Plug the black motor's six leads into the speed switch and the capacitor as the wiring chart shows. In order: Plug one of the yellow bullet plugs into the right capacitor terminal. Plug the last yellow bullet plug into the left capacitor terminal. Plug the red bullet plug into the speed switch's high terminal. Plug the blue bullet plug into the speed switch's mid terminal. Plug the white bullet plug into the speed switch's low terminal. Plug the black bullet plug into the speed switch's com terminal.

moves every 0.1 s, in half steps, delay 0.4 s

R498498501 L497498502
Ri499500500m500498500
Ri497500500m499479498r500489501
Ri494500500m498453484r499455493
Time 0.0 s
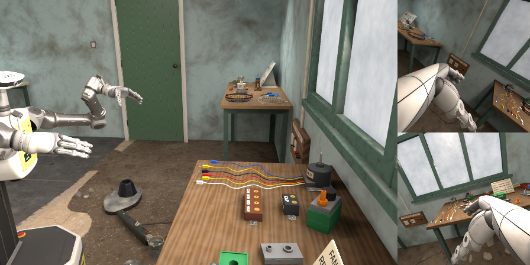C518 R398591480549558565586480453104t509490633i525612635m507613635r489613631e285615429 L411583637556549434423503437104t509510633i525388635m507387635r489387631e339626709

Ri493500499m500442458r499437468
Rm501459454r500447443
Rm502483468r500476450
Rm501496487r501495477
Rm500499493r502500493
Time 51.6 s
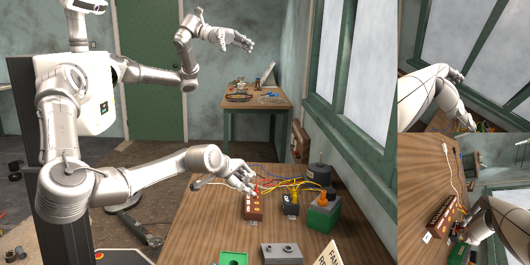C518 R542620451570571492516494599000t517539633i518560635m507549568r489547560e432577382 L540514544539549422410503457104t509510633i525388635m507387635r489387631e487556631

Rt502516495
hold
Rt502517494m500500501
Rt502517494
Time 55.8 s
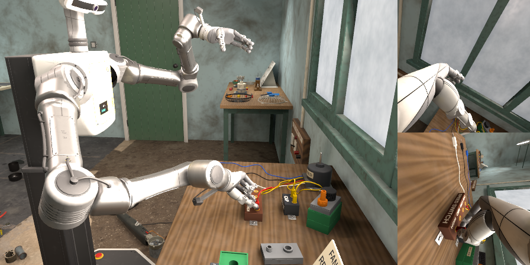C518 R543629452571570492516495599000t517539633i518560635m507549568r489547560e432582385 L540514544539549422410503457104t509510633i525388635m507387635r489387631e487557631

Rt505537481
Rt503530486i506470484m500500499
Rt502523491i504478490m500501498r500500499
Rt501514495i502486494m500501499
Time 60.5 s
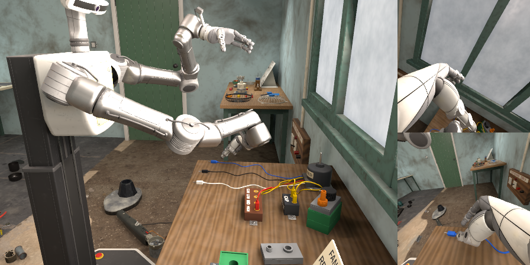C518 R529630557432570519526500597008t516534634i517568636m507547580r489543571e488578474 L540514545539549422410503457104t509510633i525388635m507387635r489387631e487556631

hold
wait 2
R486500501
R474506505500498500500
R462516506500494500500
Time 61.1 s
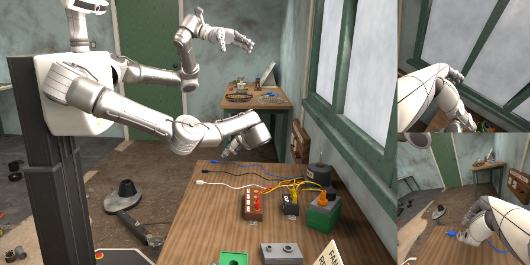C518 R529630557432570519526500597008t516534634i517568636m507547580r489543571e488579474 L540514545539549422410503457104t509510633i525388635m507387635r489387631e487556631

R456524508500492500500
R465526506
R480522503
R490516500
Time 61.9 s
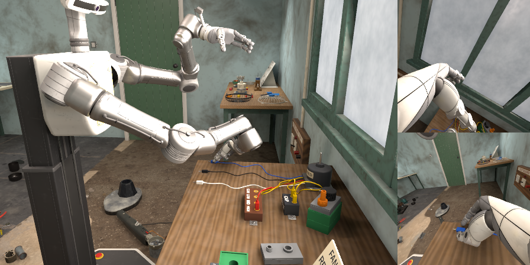C518 R519637559431570516522500598008t516534634i517568636m507547580r489543571e484585472 L540514545539549422410503457104t509510633i525388635m507387635r489387631e487556631

R497500500t500499500
hold
hold
Rt500501500i500497500
R496500501t501504500i501494500
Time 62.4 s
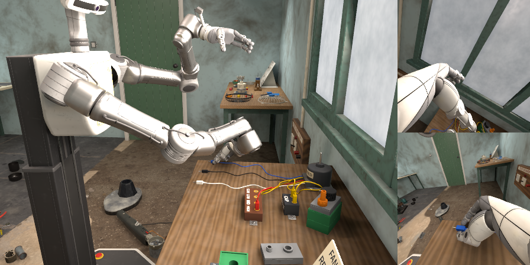C518 R519638559431570515522500598008t516534634i517568636m507547580r489543571e484586473 L540514545539549422410503457104t509510633i525388635m507387635r489387631e487556631

hold
Rt501505500i501494500
Rt501504500i500494500
Rt501505500
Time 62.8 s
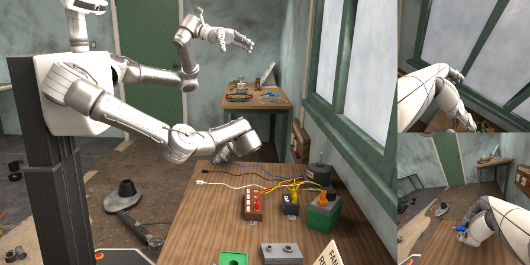C518 R519638560431570515522500598006t516534634i517566636m507547580r489543571e484586473 L540514545539549422410503457104t509510633i525388635m507387635r489387631e487556631

Rt501515495i502485494m500500498r500500499
Rt503530487i506471485m500500496r500500497
R496496498t505541478i508461475
R496486495t505540479i508463477m500500497r500500497e506490495
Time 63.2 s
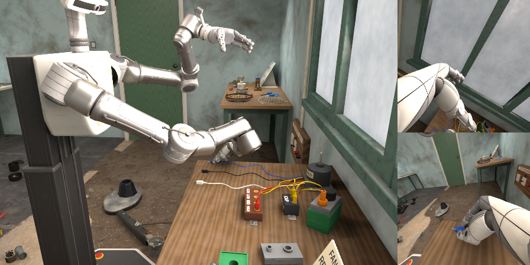C518 R519638560431570515522500598002t516536635i517561637m507547580r489543571e484586473 L540514545539549422410503457104t509510633i525388635m507387635r489387631e487556631

R499470488500500497500t505537482i508464479m500500497r500500497
R501454474500500493500t503529487i506470485m500500497r500500497
R505446454497500482500t502522492i504477490m500500497r500500497
R508442437497500472500t502523491m500500497r500501497
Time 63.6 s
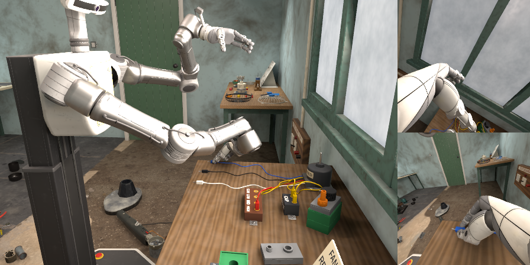C518 R519637560431570515522500598000t517538634i518559636m507547576r489543568e485585472 L540514545539549422410503457104t509510633i525388635m507387635r489387631e487556631

R507448430496500468500t503527489i506472487m500500497r500501497
R507458430495500466500t503531486i506468483m500500497r500501497
R507466430494500465500t504534484i507465480m500500497r500501498
R507470430494500465500t504538481i508462477m500501497
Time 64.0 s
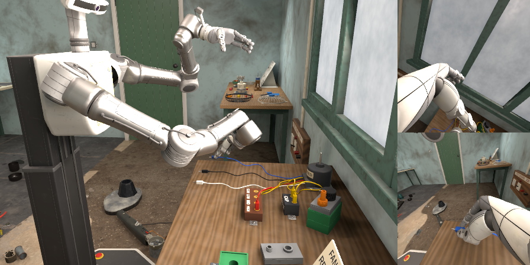C518 R521627551441579514522499598000t517538634i518560636m507547573r489544564e486583456 L540514545539549422410503457104t509510633i525388635m507387635r489387631e487556631

R507474430494498465500t505540479i509460475r500502499
R509476428494498465500t505540479
R509478428495500466500t505539480e479480428
R508480427495500466500t505539480e473484430
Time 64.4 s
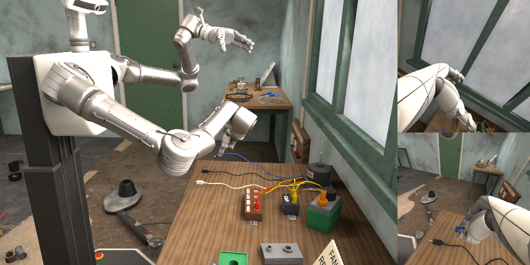C518 R524620535465593510522498598000t517538634i518560636m507548569r489545561e483580437 L540514545539549422410503457104t509510633i525388635m507387635r489387631e487556631

R509484426494498465500t505539480
R510486427494498465500t505539480
R510488427494500465500t505539480
R510490427495500464500t505539480
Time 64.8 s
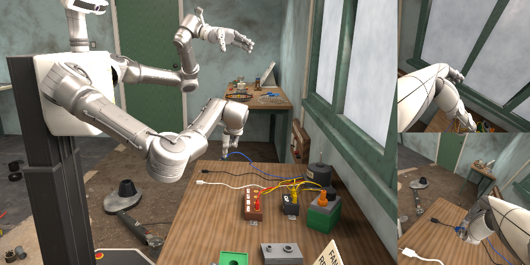C518 R528615519491599506521496598000t517539634i517560636m507548568r489547560e478577421 L540514545539549422410503457104t509510633i525388635m507387635r489387631e487556631

R509492426495500464500t505539480
R509496426494500465500t505539480
R510498427494500465500t504536483i508463479
R513500428492500463500t504539480i508460476
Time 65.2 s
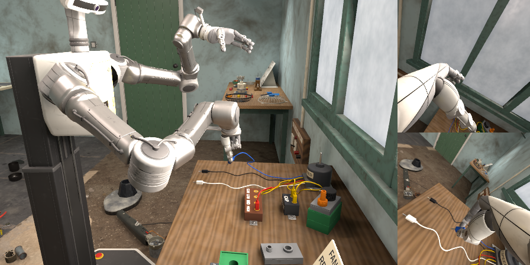C518 R532612501522597501519495598000t517539634i517560636m507548568r489547560e468576407 L540514545538549422410503457104t509510633i525388635m507387635r489387631e487556631

R514504425492500463500t504536482i508463479
R512508426494500465500t504539479i508460475
R515516424494500465500t504539479i508460475
R520522423495500466500t504539480
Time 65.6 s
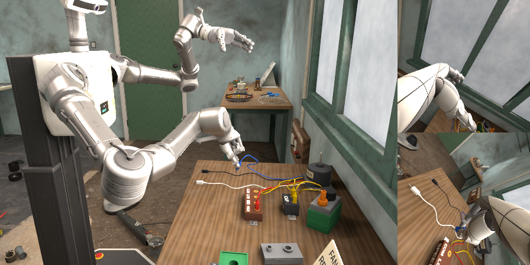C518 R536612484548588496517494598000t517539634i518560636m507548568r489547560e455577395 L540514544539549422410503457104t509510633i525388635m507387635r489387631e487556631

R520528433496500475500t504538480
R518532447498502487500t504538480
R513528468t503536482i507462478
R508524484t502529488i506469484m500501499r500501499
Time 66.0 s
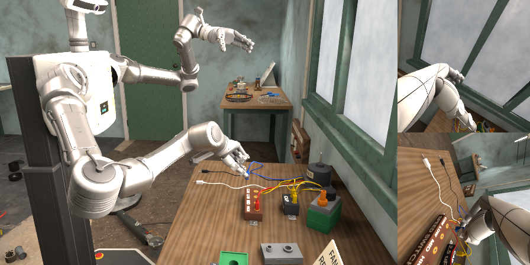C518 R540614469566574494516494599000t517539634i518560636m507548568r489547560e441579388 L540514544539549422410503457104t509510633i525388635m507387635r489387631e487556631

R504516495t501521492i504477489m500501498
R500510500t500518493i503479491
Rt501519493m499500500
Rt500519493i500480491m500500501r500499500
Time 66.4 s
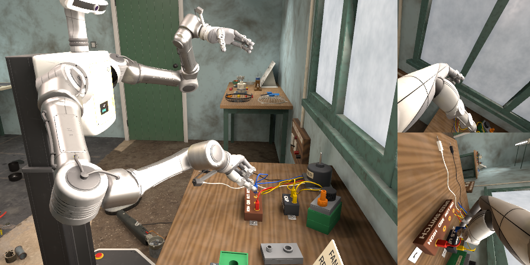C518 R544621460571570493516494599000t517539634i518560636m507549568r489547560e437580386 L540514544539549422410503457104t509510633i525388635m507387635r489387631e487556631

Rt501518494
Rt502518494i492481491r500499501
Rt502519493
hold
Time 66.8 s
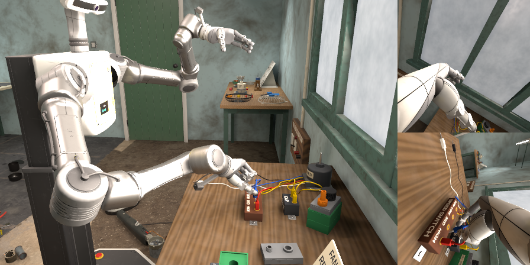C518 R544622460571571492516494598000t517539634i529558636m507549567r489547559e437581387 L540514544539549422410503457104t509510633i525388635m507387635r489387631e487556631

R498498504
R499498506
hold
hold
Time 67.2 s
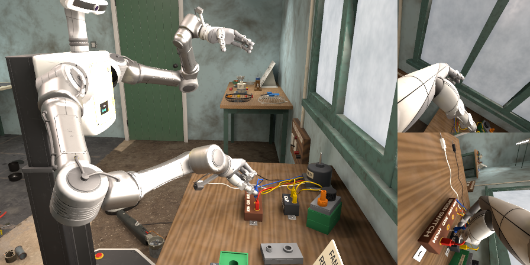C518 R544622460570571492516494598000t516538634i523559636m507549567r489546560e437581387 L540514544539549422410503457104t509510633i525388635m507387635r489387631e487556631

Rt505520493m500499500
Rt506520493
R497500502502500499500t506520493
R498502504504498499500t506520493
R499504506t507520493
R498506504502500499500t507520493
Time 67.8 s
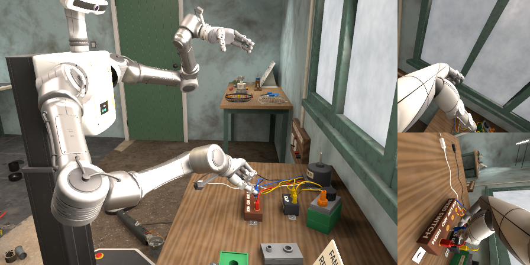C518 R544622461570571492516494598000t516538634i523559636m507549567r489546560e437581387 L540514544539549422410503457104t509510633i525388635m507387635r489387631e487556631

R498508501t507520493
R498506501t508520493
R500508503t508520493
R501508502t509520493
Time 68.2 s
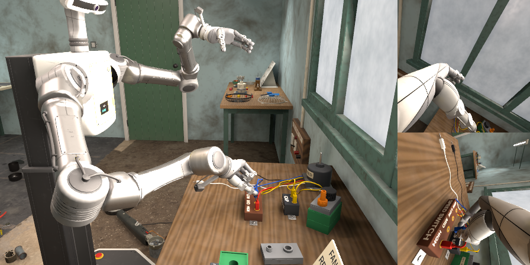C518 R544624462571570494516492598000t516538634i523559636m507548567r489546560e437582387 L540514544539549422410503457104t509510633i525388635m507387635r489387631e487556631

R501506502t509520493
Rt510524491i499475488
Rt510528488i500471485
R500504500t511532485i502468483
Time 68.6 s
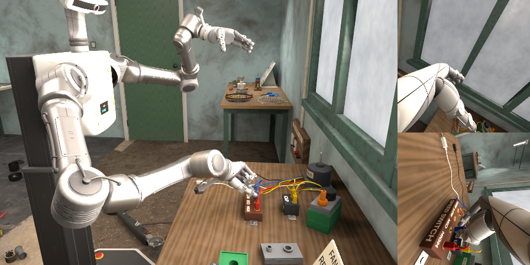C518 R545625462571570495516492598000t516538634i523559636m507548567r489546560e437583388 L540514544539549422410503457104t509510633i525388635m507387635r489387631e487556631

Rt511536483i506467482
Rt511530487i505473487
Rt511530487
R498504501t511534484i507469483
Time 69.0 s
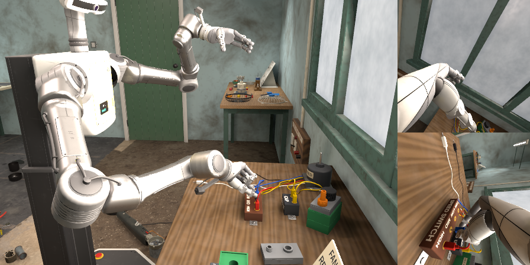C518 R545626462571570494516492598000t517538634i518560636m507548567r489546560e437584388 L540514544539549422410503457104t509510633i525388635m507387635r489387631e487556631

R497510500t510528488i505474488m500501500r500501499
R497514500t511526489i505476489
R499518498t511530487i506472486
R499518498t511533484i507468483
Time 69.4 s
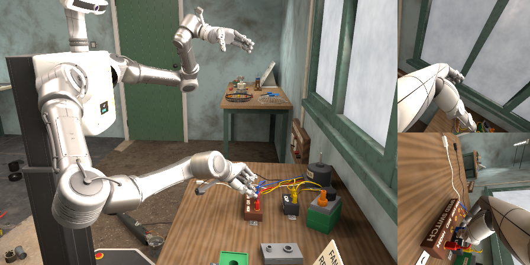C518 R545626462571570494516492598000t517538634i517560636m507548567r489546560e437584388 L540514544539549422410503457104t509510633i525388635m507387635r489387631e487556631

R499516498t511537481i508465480r500499501
R500518500t511540479i509461477m500499500
R502518499t511539479
R500518497t505539480i509460476
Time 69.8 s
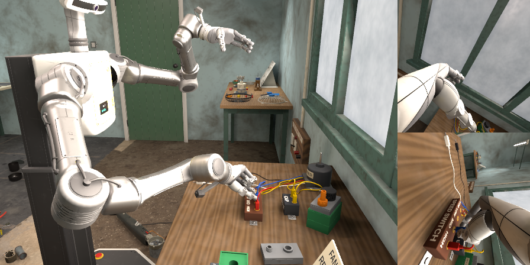C518 R545628462572570495515492598000t517539634i517560636m507549567r489547559e436585389 L540514544539549422410503457104t509510633i525388635m507387635r489387631e487556631

Rt505539480
Rt505538480
Rt505539480
Rt504532485i507467482
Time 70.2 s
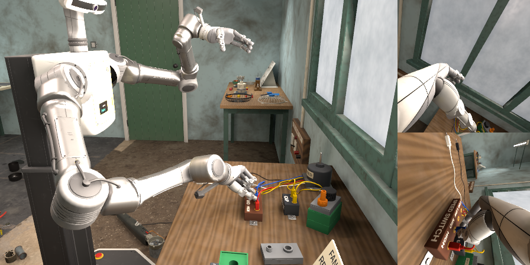C518 R545628462572569495515492598000t517539634i517560636m507548567r489546560e436585389 L540513544539549422410503457104t509510633i525388635m507387635r489387631e487557631

R500508500t501513496i502486495
R498500501500500500500t500499500i500501500
R498498501
Ri500501500
R497496500t500500499
R497492500t500499500i500502500
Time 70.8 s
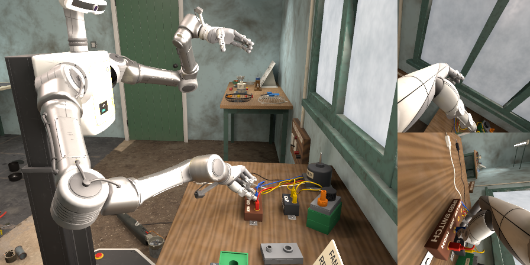C518 R545628462572569494515492598001t516537634i517561636m507548567r489546560e436585389 L540514544539549422410503457104t509510633i525388635m507387635r489387631e487557631

R500482500491500502500t500497499i500504499
R503472500484500505500i499504499
R503474500488500504500t500499500i499502500
R503482500t500501501i499501500m500500502r500499504
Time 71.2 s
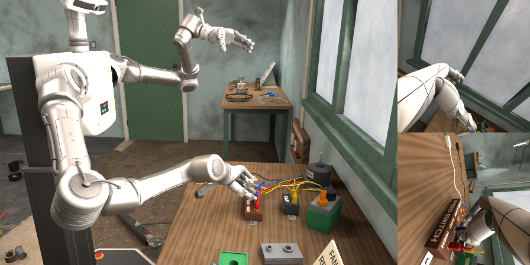C518 R545628462572569495515492598003t516536634i517563636m507548567r489546560e436585389 L540514544539549422410503457104t509510633i525388635m507387635r489387631e487556631

Rm500499508r500499506
Rm500499506r500499506
Ri500499500m499499508r500499506
R498498501m499500506r500498505
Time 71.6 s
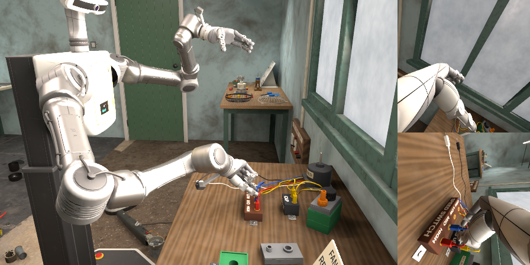C518 R546623461570570489516500599007t516534634i517567636m507548567r489546561e440581388 L540514544539549422410503457104t509510633i525388635m507387635r489387631e487556631

Rm499500506r500499504
Rt501504500i501496500
R498500501i501495500r500500501
R497502500i501495500
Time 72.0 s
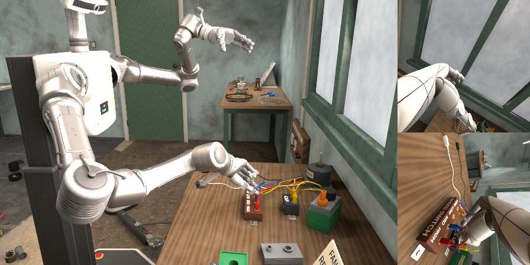C518 R546623461570570489516500599005t516535634i517566636m507547577r489544569e440580388 L540514544539549422410503457104t509510633i525388635m507387635r489387631e487556631

R497502500t500503500i500495500
Rt500503500
R498502501t501503501i499500500
R498508501t500499500i500497499
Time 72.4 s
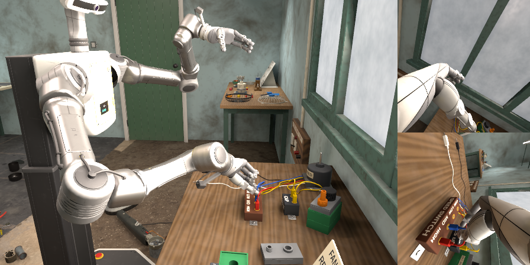C518 R546623461570570489515500599000t517539634i518562636m506547580r489544571e440581388 L540514544539549422410503457104t509510633i525388635m507387635r489387631e487556631

R498512501t501513495i503484494m500500498r500500498
R497516500t502517493i504480492m501500496r500500497
R497522500t501512496i502487495r500500497
R498528497t500507498i500491497m500500497r500501497
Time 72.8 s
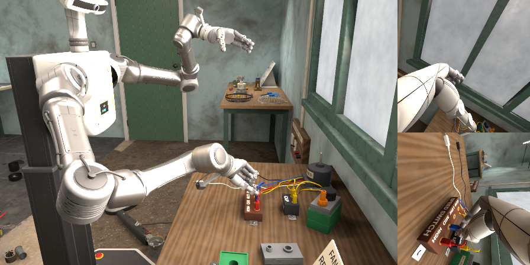C518 R546624461570570489515500599000t517540635i517560636m506547580r489544571e439581388 L540514544539549422410503457104t509510633i525388635m507387635r489387631e487556631

R498532494t500507498m500500499
R499532496t501508498
R498526497
R496526498
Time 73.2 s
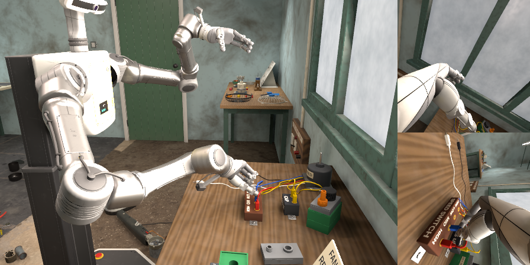C518 R546625462571569489515499599000t517540634i518558635m507547576r489544568e439582389 L540513545539549422410503457104t509510633i525388635m507387635r489387631e487556631

hold
R498526497
hold
Rt501512497i502487496r500499501
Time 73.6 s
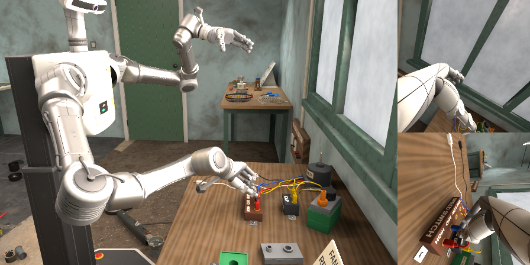C518 R546626461572569489515500599000t517539635i517559636m507547576r489545567e439583389 L540514545539549422410503457104t509510633i525388635m507387635r489387631e487557631

R497500500t501513496i502486495
R497498500t502514496i503485495m500500499r500500499
Rt502515495i503483494
R497496500t502517495i503482494
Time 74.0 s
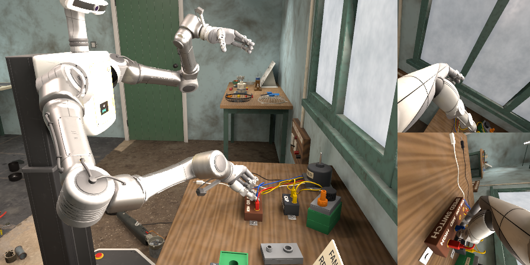C518 R546629461570570489515500599000t516538635i517561636m507547576r489544567e439584389 L540514544539549422410503457104t509510633i525388635m507387635r489387631e487557631

Rt502518494i503481493m500500499
Rt502518493i503480492r500500499
Rt502519493i504479491m500501497r500501498
Rt502521493i504478491m500500497r500501497
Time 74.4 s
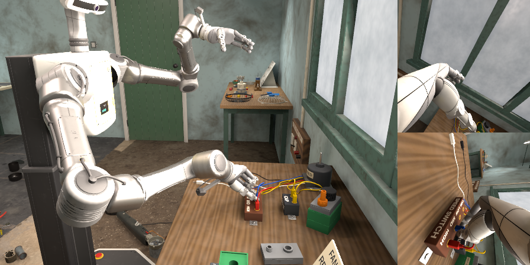C518 R545628461570570489515500599000t516538635i517561637m507547575r489544566e439583389 L540514544539549422410503457104t509510633i525388635m507387635r489387631e487556631

Rt502517494i503482493
R496500501t500506498i498492497m500500501r500499500
Rt500499500i498500500m500500502r500499502
R498500501i499501500m500500502
R498502501t500499500
R496500501i499501500
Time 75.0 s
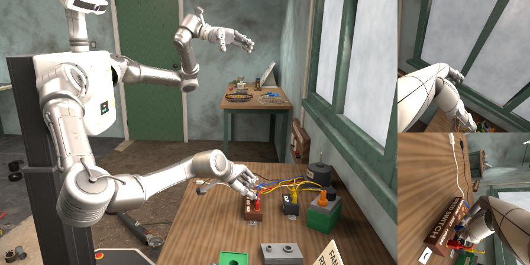C518 R546628461570570489516500599000t516538635i519561637m507547572r489545563e439584389 L540514544539549422410503457104t509510633i525388635m507387635r489387631e487556631

R491496502t500498500i500502500
R482486506t499495500i499507499m500500502r500500502
R472476509501498504500t499495499r500499504
R465468516502498516500t500498499i500504499m500500502r500499504
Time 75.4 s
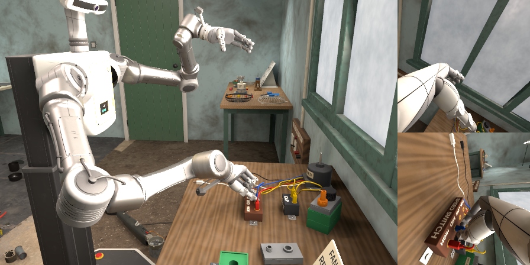C518 R545629461570570489515500599003t516536635i517563637m507547574r489544565e438584389 L540514544539549422410503457104t509510633i525388635m507387635r489387631e487556631

R461464524505500526500t500501500i500501500m500500502r500499503
R463468528505500534500t500502500m500500502r500500502e537452492
R468472527505500536500i500499500m499500502
R472474529506500538500m499500502r500500501
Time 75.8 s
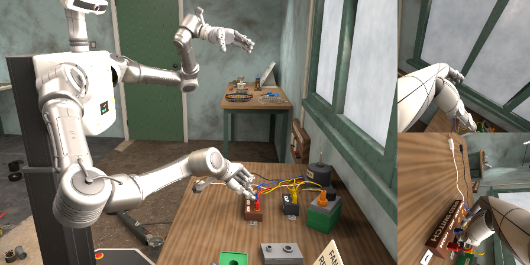C518 R541626462568572490515500599010t515532634i516568636m507547576r489544568e438580387 L540514544539549422410503457104t509510633i525388635m507387635r489387631e487556631

R474476532506500538500m500500502
R475480534505498536500m500500502
R476482535505498536500
R478484537505500536500
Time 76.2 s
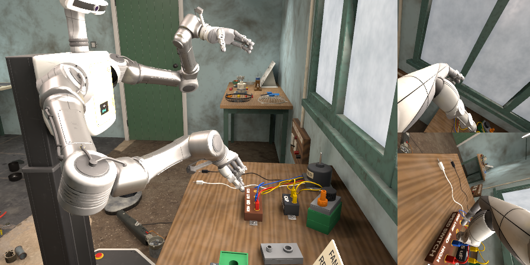C518 R533620468549587493515500599008t516533634i517568636m507547578r489543571e446570386 L540514544539549422410503457104t509510633i525388635m507387635r489387631e487556631

R479486538505500536500
R480490540506500535500
R482492539506500535500
R483494540505500536500
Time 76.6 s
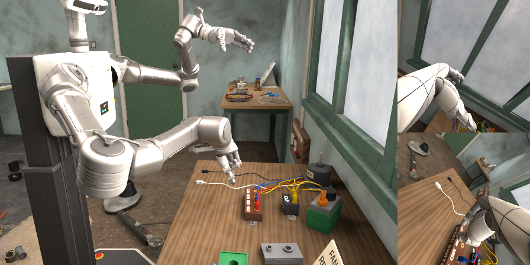C518 R527617476523597496515500599008t516533634i517568636m507547580r489543571e455564389 L540514544539549422410503457104t509510633i525388635m507387635r489387631e487556631

R484498542505500536500
R484500542506500535500
R486502541506500535500
R486506541505500534500
